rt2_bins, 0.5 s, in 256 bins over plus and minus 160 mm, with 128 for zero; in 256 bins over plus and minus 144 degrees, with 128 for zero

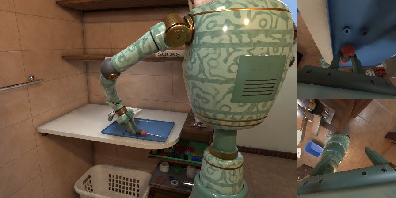R 239 -169 201, 0 0 -100, 21 -98 0, 110. L 320 369 32, -13 -53 -84, 84 -51 19, 33. Base. Camera -780 511 514, 95 -19 -26, -20 -98 0

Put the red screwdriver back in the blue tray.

0 128 128 128 128 128 128 0 128 128 125 128 128 128 255 128 128 128
